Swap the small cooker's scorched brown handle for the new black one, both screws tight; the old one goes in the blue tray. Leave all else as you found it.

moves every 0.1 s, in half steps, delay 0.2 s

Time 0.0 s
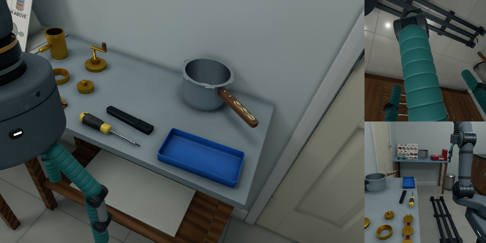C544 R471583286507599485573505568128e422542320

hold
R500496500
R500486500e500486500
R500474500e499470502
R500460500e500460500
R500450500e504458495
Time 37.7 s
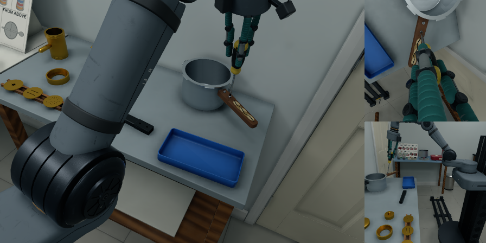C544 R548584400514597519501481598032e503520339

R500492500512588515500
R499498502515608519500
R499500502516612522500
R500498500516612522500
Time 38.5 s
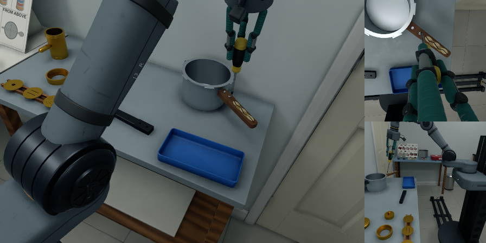C544 R548583400514597519596482521032e501520341

R500500500514610521500e484502514
R500500500517610520500
R500498500517612520500
R500498500514612521500
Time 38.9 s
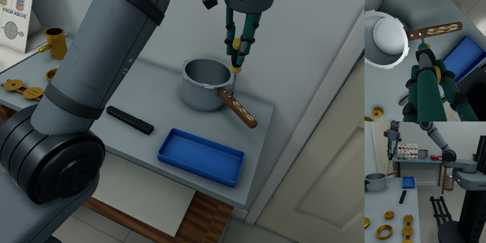C544 R548583400513597519581500442032e499520343

R500500500514612521500
R500502500516612522500
R500498500517612520500
R500498500517612520500
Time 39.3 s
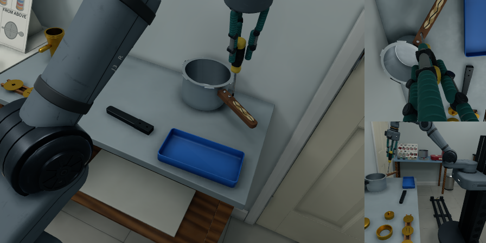C544 R548583400514597518510517402032e497521345

R500500500516612522500
R500500500516612522500
R500500500514612521500
R500500500514612521500
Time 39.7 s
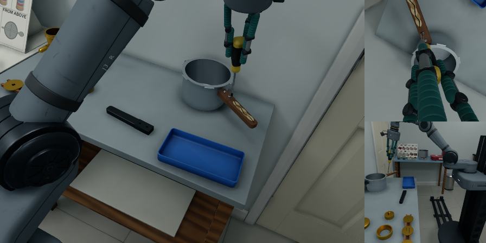C544 R548583400514597519432523431032e495523346

R500500500516612522500
R500500500516610522500e500522509
R500500500516610522500
R499500502516612522500
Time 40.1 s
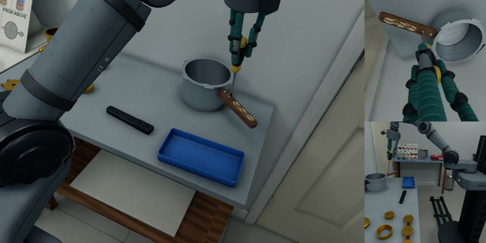C544 R548583400514597518401513507032e495526348

R500500500515606519500
R499506497507566513500
R498510499501516503500
R498510499495456493500
